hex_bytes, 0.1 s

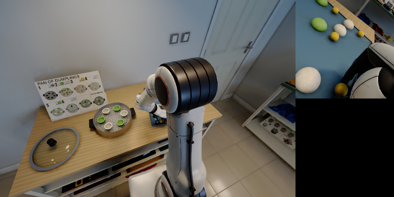R 96 718 510, 0 100 0, 95 0 33, 12, tips 22 45 177, 22 94 178, 9 61 105, -14 57 94, -31 56 85. Base. Camera 748, 0 70 72, 100 0 0

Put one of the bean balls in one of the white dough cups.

8078007817FF7FF7F2FFF80081E7FA8007E67FA8008007E58008007ED8008007ED800800800
